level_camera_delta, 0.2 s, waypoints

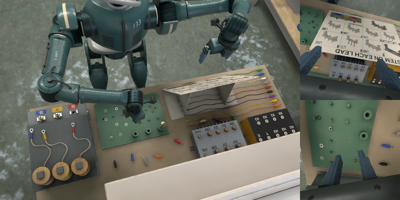R 37 1023 345, 0 100 1, 55 1 -83, 32. L 366 806 543, 0 100 0, 97 0 25, 110. Base. Camera 1987, 11 92 38, 99 -11 0

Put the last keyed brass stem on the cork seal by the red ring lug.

R555505497500513500500 L500500500500500500500
